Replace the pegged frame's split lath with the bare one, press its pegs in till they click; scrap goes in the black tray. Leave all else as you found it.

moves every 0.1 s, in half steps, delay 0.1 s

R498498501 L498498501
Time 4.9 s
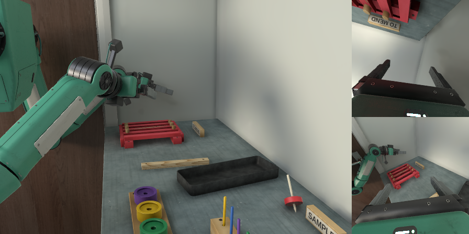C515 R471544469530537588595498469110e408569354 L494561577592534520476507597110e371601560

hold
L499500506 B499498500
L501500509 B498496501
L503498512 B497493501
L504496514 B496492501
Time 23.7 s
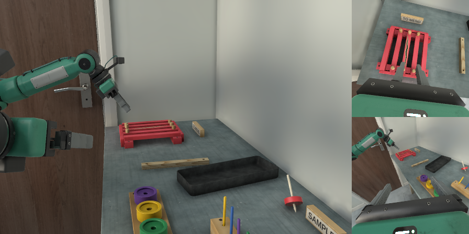C515 R450544375521537591598498479110e399569254 L457571534557581511519500402031e336554527

L490566522
L495554510
L498534501
L499520498
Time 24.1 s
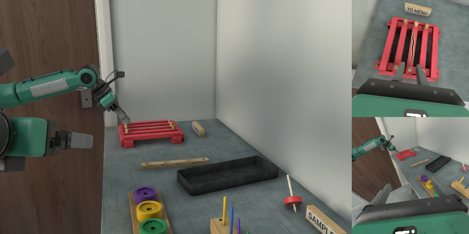C515 R450544375521537591598498479110e399569254 L456583537557581511519500402031e333557525

hold
L498500497
hold
L497498499
hold
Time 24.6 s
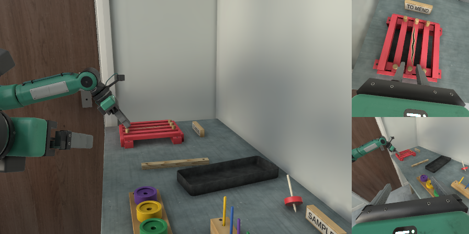C515 R450544375521537591598498479110e399569254 L456585537557581511519500402031e333557525

hold
L499498498500500500469
hold
hold
hold
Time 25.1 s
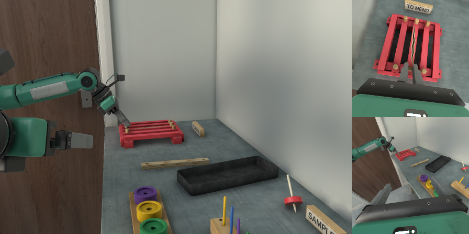C515 R450544375521537591598498479110e399569254 L456585537557581511519500402012e333557525

L499496498
L499490498
L499482498
L499472498
L497462499
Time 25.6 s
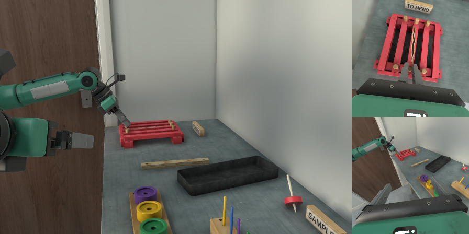C515 R450544375521537591598498479110e399569254 L456582537557582511519500402012e333557526

L496450498
L499448491
L510448470
L519456443
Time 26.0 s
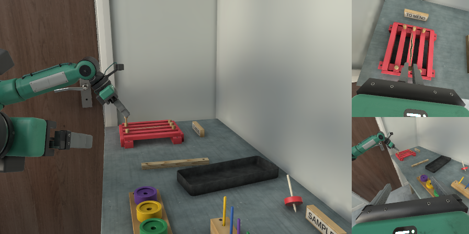C515 R450544375521537591598498479110e399569254 L457572535557581511519500402011e336554527

L526470417
L530484401500502500500
L535492393
L535496393500504500500
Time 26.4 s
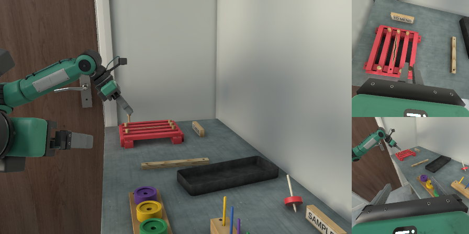C515 R450544375521537591598498479110e399569254 L463568515557581511518500402011e346558523

L533498394
L533500394
L534498392499504498500
L534500392
